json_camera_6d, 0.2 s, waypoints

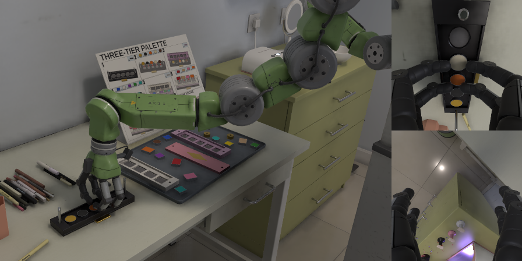R 391 -189 1603, -6 90 44, -100 -5 -4, 126, tips 18 -74 147, 18 74 147, -18 74 147, -18 -74 147. L -241 185 1130, -15 93 35, 73 34 -60, 20, tips 18 19 131, 18 -16 130, -18 -13 129, -18 13 129. Base. Camera 695, 6 -90 -44
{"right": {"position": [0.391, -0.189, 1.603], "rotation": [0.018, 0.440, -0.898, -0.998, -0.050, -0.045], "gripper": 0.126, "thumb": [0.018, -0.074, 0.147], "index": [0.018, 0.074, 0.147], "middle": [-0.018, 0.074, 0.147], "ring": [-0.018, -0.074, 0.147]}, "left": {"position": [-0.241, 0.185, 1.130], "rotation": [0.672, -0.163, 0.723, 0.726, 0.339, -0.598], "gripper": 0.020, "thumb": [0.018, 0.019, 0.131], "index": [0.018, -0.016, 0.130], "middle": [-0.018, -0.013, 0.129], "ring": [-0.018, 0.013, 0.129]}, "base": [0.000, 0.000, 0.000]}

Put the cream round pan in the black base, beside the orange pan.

{"right": {"position": [0.391, -0.189, 1.603], "rotation": [0.030, 0.441, -0.897, -0.998, -0.043, -0.054], "gripper": 0.126, "thumb": [0.018, -0.074, 0.147], "index": [0.018, 0.074, 0.147], "middle": [-0.018, 0.074, 0.147], "ring": [-0.018, -0.074, 0.147]}, "left": {"position": [-0.241, 0.185, 1.131], "rotation": [0.680, -0.168, 0.714, 0.719, 0.348, -0.602], "gripper": 0.005, "thumb": [0.018, 0.017, 0.130], "index": [0.018, -0.012, 0.129], "middle": [-0.018, -0.013, 0.129], "ring": [-0.018, 0.013, 0.130]}, "base": [0.001, -0.001, 0.000]}
